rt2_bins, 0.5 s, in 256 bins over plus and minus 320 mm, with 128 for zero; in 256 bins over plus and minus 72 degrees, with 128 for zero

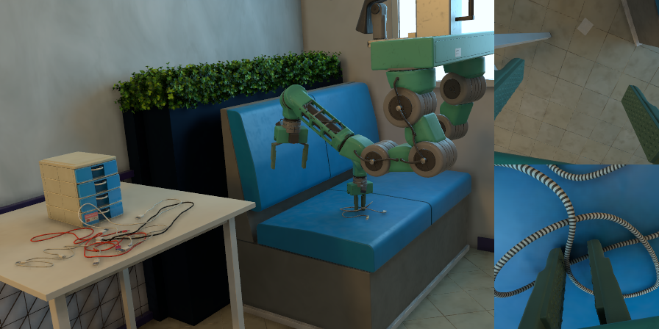R 528 -427 483, 4 2 -100, 59 81 4, 23. L 469 202 854, 17 0 -99, -62 -78 -11, 104. Base. Camera -611 1712 1279, 63 -75 -22, -77 -63 -8

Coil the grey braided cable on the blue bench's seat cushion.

0 127 128 160 128 128 128 97 128 128 128 128 128 128 0 128 128 128
